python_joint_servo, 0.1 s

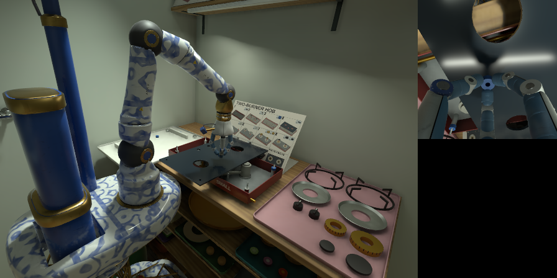R joints -8 4 -23 123 3 53 -61, 391 -83 134, 0 1 -100, 72 70 1, 15, tips 0 -15 146, 14 8 146, -13 7 146. Torso joints 477. Base. Camera -229 -592 527, 67 63 -38, 70 -72 4
arm.servo_j([-0.143, 0.077, -0.410, 2.146, 0.048, 0.923, -1.066])
arm.gripper.move(0.015)
arm.move_thumb(0.000, -0.015, 0.146)
arm.move_index(0.014, 0.008, 0.146)
arm.move_middle(-0.013, 0.007, 0.146)
torso.move(0.477)
base.move(0.000, 0.000, 0.000)

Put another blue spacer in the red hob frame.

arm.servo_j([-0.055, 0.113, -0.464, 2.109, 0.052, 0.927, -1.199])
arm.gripper.move(0.000)
arm.move_thumb(0.000, -0.010, 0.144)
arm.move_index(0.007, 0.004, 0.143)
arm.move_middle(-0.006, 0.003, 0.143)
